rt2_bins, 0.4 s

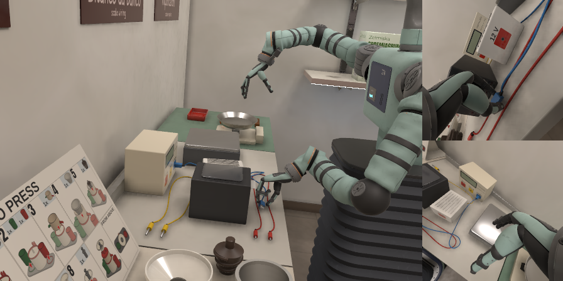R 440 -231 302, -30 21 -93, 95 0 -31, 81, tips 13 -10 103, 18 89 104, 3 90 105. L 392 99 19, 23 28 -93, -97 4 -23, 10, tips 12 -24 104, 13 -56 106, 5 -37 62. Base. Camera 499 1219 574, 7 -95 -31, -99 -10 8

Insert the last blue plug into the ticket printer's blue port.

0 128 128 128 128 128 128 0 128 128 128 128 128 128 128 128 128 131 128 126 128 128 128 228 128 128 128 128 129 129 128 128 128 128 128 128
